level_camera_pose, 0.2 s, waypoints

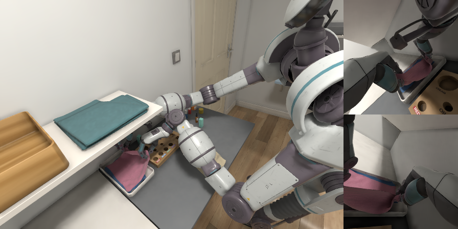R -347 664 657, -26 95 -15, -83 -30 -46, 0, tips 18 49 153, 31 60 154, 5 61 155. L -190 636 578, -32 93 -18, 81 37 45, 0, tips 22 -53 150, 29 -69 153, 6 -68 152. Base. Camera 755, -5 57 82, 100 9 0
R413666414474595485417470454000t500500500i500500500m500500500 L453659394468593482581537545000t500500500i500500500m500500500 B500500500

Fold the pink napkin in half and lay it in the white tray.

Rt505519494i498489495m501494497 L452659393469594483581535546000t501493497i500508497m500500501
